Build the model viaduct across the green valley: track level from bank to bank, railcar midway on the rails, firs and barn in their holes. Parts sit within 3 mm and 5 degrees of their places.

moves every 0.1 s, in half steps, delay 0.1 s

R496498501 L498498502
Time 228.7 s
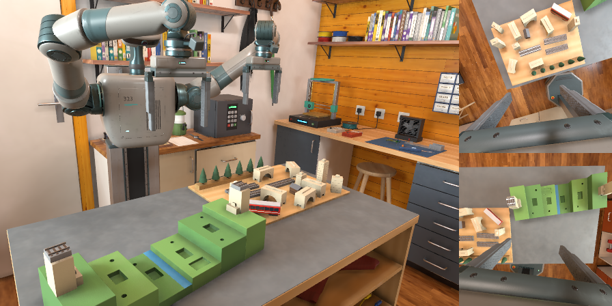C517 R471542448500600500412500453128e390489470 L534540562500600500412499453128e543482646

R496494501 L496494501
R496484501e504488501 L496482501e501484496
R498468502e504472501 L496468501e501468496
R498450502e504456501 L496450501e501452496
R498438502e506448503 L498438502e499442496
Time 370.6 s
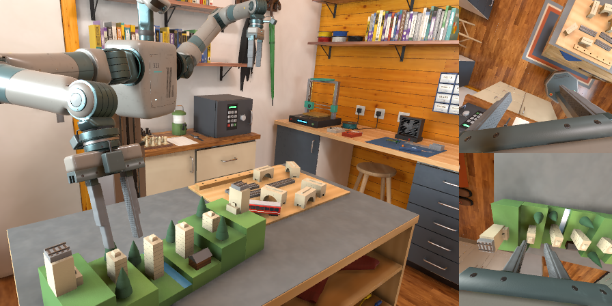C517 R457580380524594476571500570045e365512427 L532508650500600499466499406128e486448717

R578460597507496507500
R581472602507496507500
R583486604507498507500
R584496606507496507500
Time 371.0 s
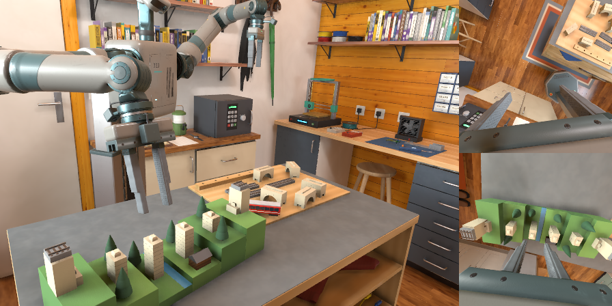C517 R470571396521596480570500572045e373509424 L532508650500600499466499406128e486448717

R584502608509496507500e589474486
R586504609509496507500e595470487
R584504606509496507500
R584504606507496507500
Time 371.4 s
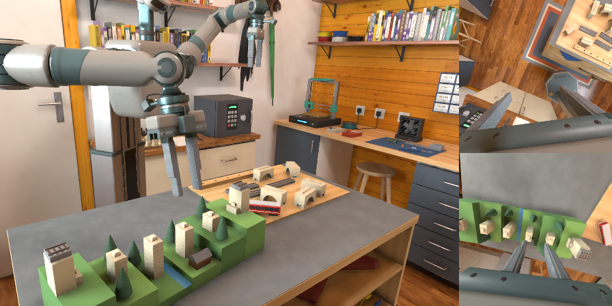C517 R482570412518597483568500573045e388505421 L532508650500600499466499406128e486448717

R582506608507496507500
R584504608507496507500
R584506608507496507500e620472510
R586508607509496507500e625472517
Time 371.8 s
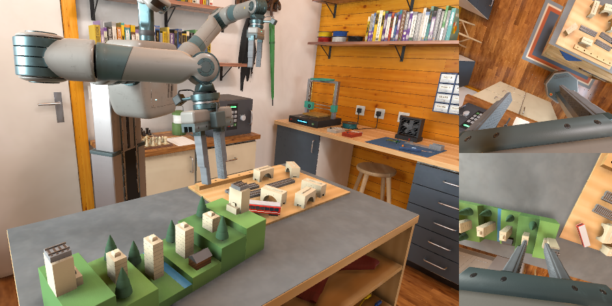C517 R498570433513598487567500574045e407502421 L532508650500600499466499406128e485448717

R584514606507496507500
R584518606507496507500
R582524606507496507500
R582526606507498507500
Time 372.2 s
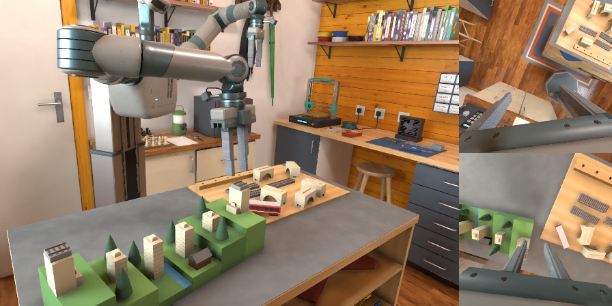C517 R512572451509599491565501576045e428498424 L532508650500600499466499406128e485448717

R583532604507498505500e624496549
R583538604507496505500
R581546602507496505500
R577554599507496507500
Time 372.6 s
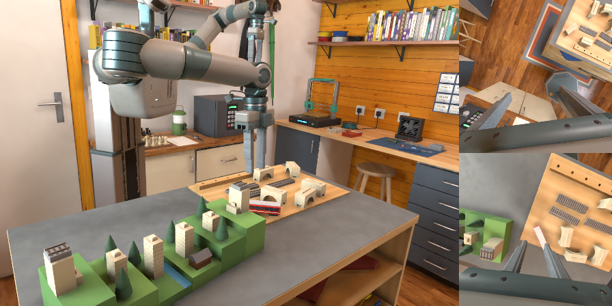C517 R526576469505600495564500577045e448499431 L532508650500600499466499406128e485448717

R572566593
R567574584505498505500
R554578564504498503500
R538576546504498503500
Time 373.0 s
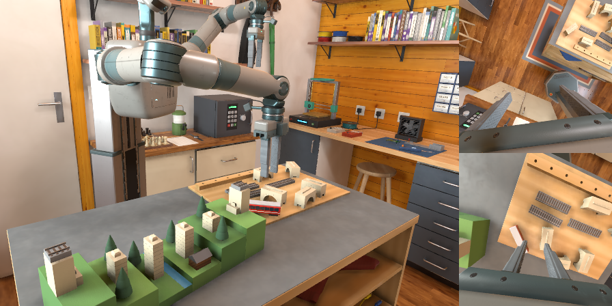C517 R537584484502600498563500578045e466504441 L532508650500600499466499406128e485448717

R521564525
R511548512
R504528503
R502514498
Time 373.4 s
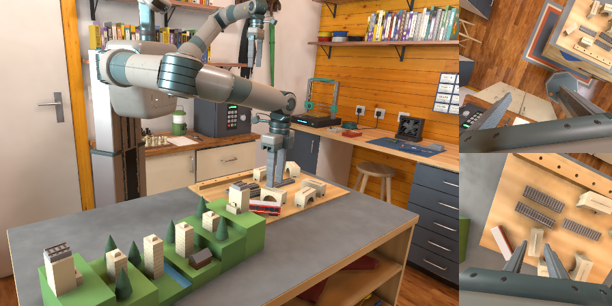C517 R543597492500600500562500579045e473511447 L532508650500600499466499406128e485448717

hold
hold
hold
R501514496500500500503e509492507
R499526494e509500509 Le498518514
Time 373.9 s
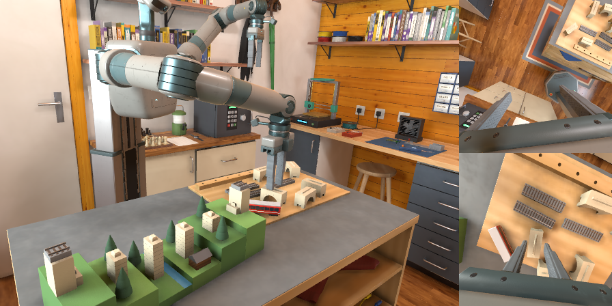C517 R543598492500600500562500579045e473511447 L532508650500600499466499406128e485448717

R501540494
R501546494
R503542496
R502532498
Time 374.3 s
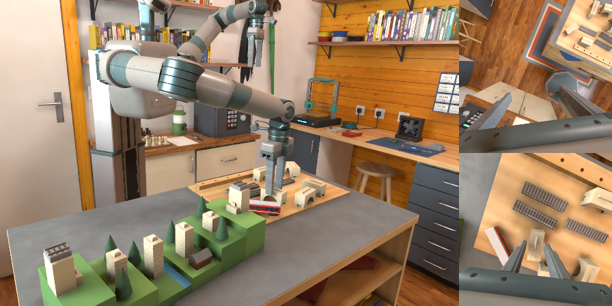C517 R543603491500600500562500579048e473513447 L532508650500600499466499406128e485448717

R502520498
R500512498
hold
hold
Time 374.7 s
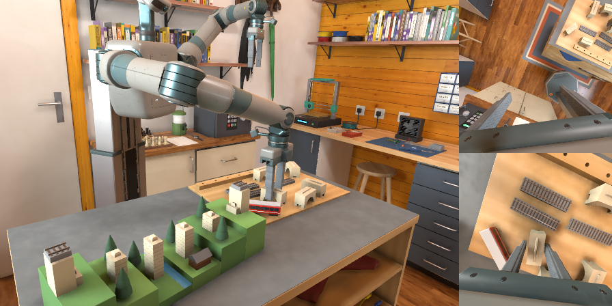C517 R543607491500600500562500579048e474515448 L532508650500600499466499406128e485448717

hold
R502504498498500500460
R502504498498500500460
R502502498500500500460
R500502498500500500490
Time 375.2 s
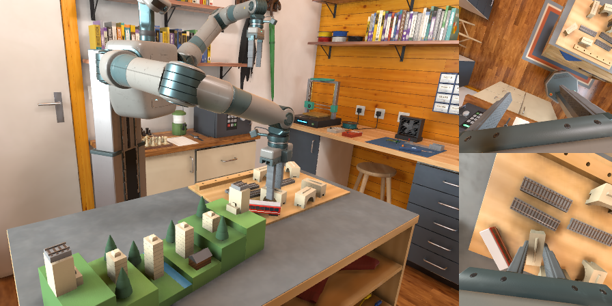C517 R543607491500600499562500579035e474515448 L532508650500600499466499406128e485448717

R501500496500500500490
R501488496500500500490
R501470494500498500500
R495440489502496500500
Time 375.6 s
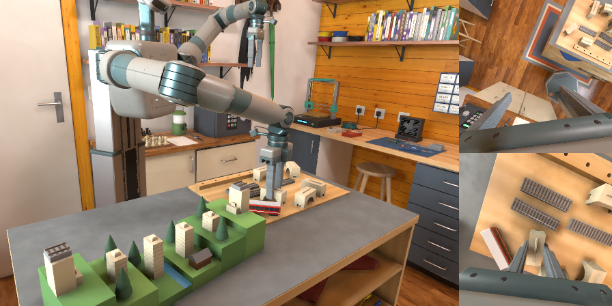C517 R543607491500600499562501579036e474515448 L532508650500600499466499406128e485448717

R487414480502492500500
R473394462500488500500
R459390444500482502500
R447396428500478502500
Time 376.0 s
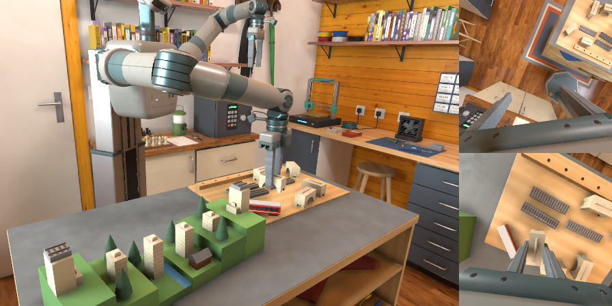C517 R540591488501600499558500582036e470508444 L532508650500600499466499406128e485448717

R436406419502474502500
R430420408500470502500e412454450
R426430403500468502500e409458453
R423440399500466502500
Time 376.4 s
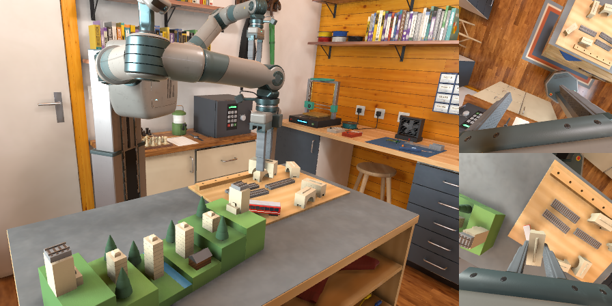C517 R531577476501600499546500589036e456500435 L532508650500600499466499406128e485448717

R421448396500464502500
R418456392500464500500
R416464390500464500500
R414472387500464500500
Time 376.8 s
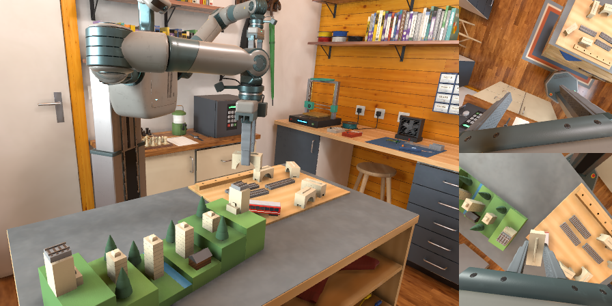C517 R515566457501600499525500597036e438497427 L532508650500600499466499406128e485448718

R414478387500462502500e396498476
R415486385500462502500
R417492386500462502500
R415498385500462502500
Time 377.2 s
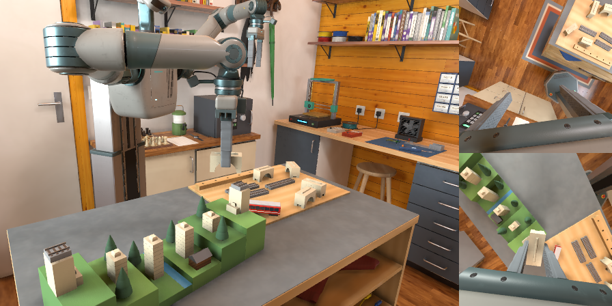C517 R501562438501600500503500600036e419497422 L532508650500600499466499406128e485448718

R415502385500462500500
R413506385500462500500
R413510385500462500500
R413512385498462502500
